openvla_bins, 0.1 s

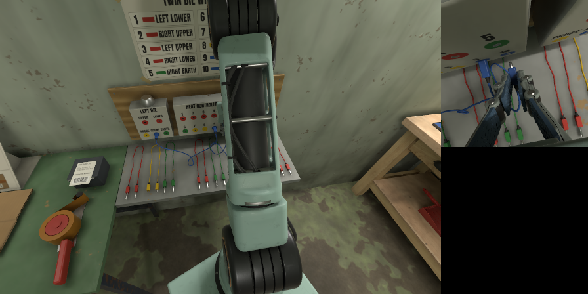R 25 -72 888, -6 42 91, 99 -11 11, 12. Camera 749, 0 -67 -74

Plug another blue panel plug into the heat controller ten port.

128 126 130 128 128 128 0
